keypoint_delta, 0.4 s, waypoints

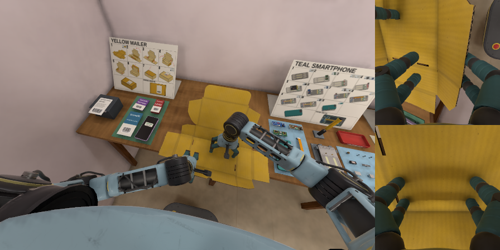R 175 617 281, 0 100 0, -97 0 25, 91, tips 19 -53 131, 19 53 131, -19 53 131, -19 -53 131. L 17 586 194, 19 91 37, -23 41 -89, 57, tips 18 39 131, 19 -34 131, -19 -34 131, -19 38 131. Base. Head 12 55. Camera 629, 0 82 57, 100 -1 0

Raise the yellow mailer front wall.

R501512499485499503514499495t500504501i500499501m500499500r500504500 L504477567523488486510526434t500484497i500517497m500518497r500480497 B500500500
